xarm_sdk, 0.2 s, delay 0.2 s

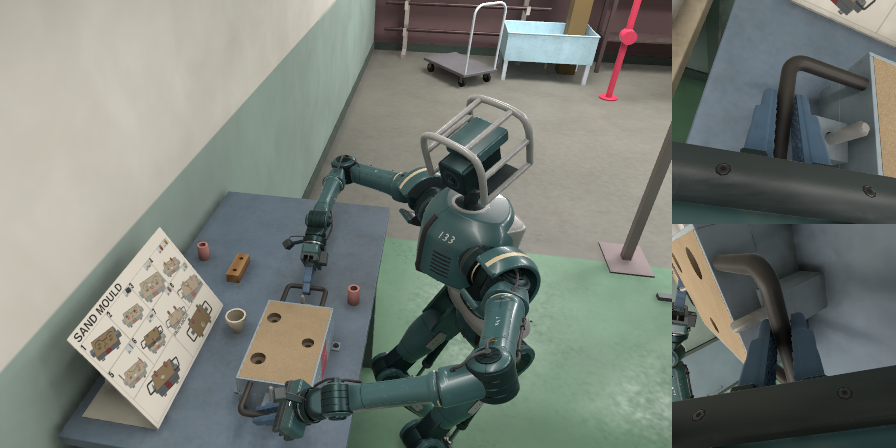R 451 -94 86, 36 71 -60, -27 -54 -80, 14. L 649 280 89, 68 -46 -57, -46 -87 17, 14. Base. Camera 707 1007 1067, -25 -79 -56, -96 29 1
right.set_servo_cartesian([451.3, -94.1, 85.8, -127.0, -0.1, -27.1])
right.set_gripper_position(106)
left.set_servo_cartesian([649.5, 280.4, 89.3, 163.8, -53.6, -14.4])
left.set_gripper_position(107)
base.move(0.0, 0.0, 0.0)

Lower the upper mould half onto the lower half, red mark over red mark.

right.set_servo_cartesian([449.3, -94.6, 90.8, -126.9, -0.5, -27.0])
right.set_gripper_position(0)
left.set_servo_cartesian([647.3, 280.9, 94.2, 163.3, -54.0, -14.1])
left.set_gripper_position(3)
base.move(0.1, 0.0, 0.0)
